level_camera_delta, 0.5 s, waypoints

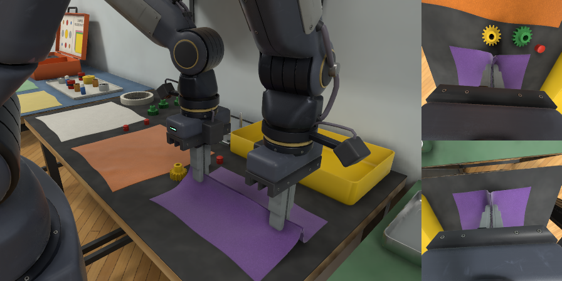R 100 289 359, 0 100 0, -74 0 -67, 3. L -21 291 493, 0 100 0, 74 0 68, 3. Base. Camera 1144, 0 41 91, 100 1 0

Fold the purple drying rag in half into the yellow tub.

R501441501501500499498 L502441502500501500501
